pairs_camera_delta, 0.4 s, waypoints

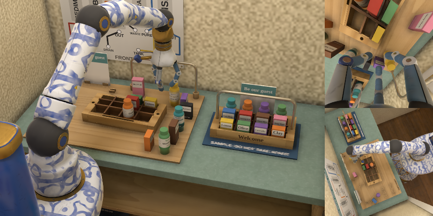R 6 -88 1758, 2 81 58, 35 -55 76, 36, tips 0 -26 147, 22 13 147, -23 13 147. Base. Camera 1091, -3 -81 -58

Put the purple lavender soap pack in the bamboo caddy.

position x=+14 y=-3 z=+3 rotation rx=+0.9 ry=+28.2 rz=+19.8 grip=-1 index index_x=+0 index_y=+0 index_z=+0 middle middle_x=+0 middle_y=+0 middle_z=+0
